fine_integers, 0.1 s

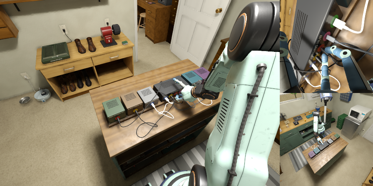R 404 -269 920, 60 1 -80, -80 4 -59, 69, tips 0 -106 133, 11 -2 144, -10 1 144. Base. Camera 43 176 1527, 60 -28 -75, -43 -90 0
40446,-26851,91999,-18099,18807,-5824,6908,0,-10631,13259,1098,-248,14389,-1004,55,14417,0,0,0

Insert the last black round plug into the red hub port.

40623,-26714,91700,-18085,18810,-5832,5425,0,-10593,13339,-588,-270,13542,701,-435,13361,0,-4,0
